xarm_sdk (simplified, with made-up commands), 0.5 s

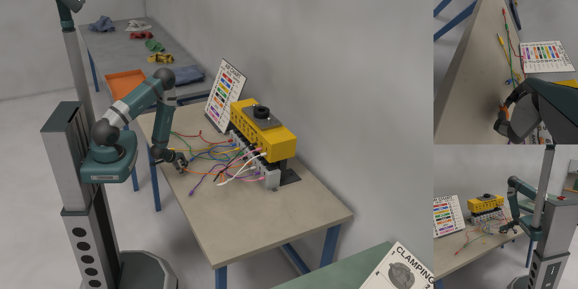R 350 251 841, 47 -10 -88, 29 96 5, 3, tips 20 32 108, 18 55 110, 7 45 62. Base. Camera 516 -1315 2060, 0 83 -56, 100 0 -1
arm.set_servo_cartesian([350.4, 251.2, 841.2, 176.8, 28.3, 161.6])
arm.set_gripper_position(28)
arm.move_thumb(20.0, 32.0, 108.1)
arm.move_index(18.3, 55.2, 110.1)
arm.move_middle(6.5, 45.1, 62.4)
base.move(0.0, 0.0, 0.0)

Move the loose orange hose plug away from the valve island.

arm.set_servo_cartesian([311.9, 261.3, 823.4, 176.9, 28.5, 166.8])
arm.set_gripper_position(0)
arm.move_thumb(20.8, 53.0, 93.8)
arm.move_index(24.3, 32.0, 91.7)
arm.move_middle(6.5, 44.9, 62.6)
base.move(0.2, 0.0, 0.0)
